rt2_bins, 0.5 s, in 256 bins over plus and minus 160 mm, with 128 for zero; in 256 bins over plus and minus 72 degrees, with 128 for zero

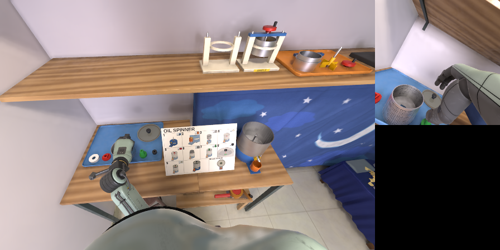R 630 37 982, 52 -11 -85, 76 -40 51, 69, tips 19 12 149, 31 101 150, 8 100 150, -14 49 79. Base. Head -30 47. Camera 99 -40 1628, 59 -34 -73, -50 -86 0

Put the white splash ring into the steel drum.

0 181 196 96 132 143 151 102 128 128 128 128 128 128 128 128 128 128 128 128 128 128 128 128 128
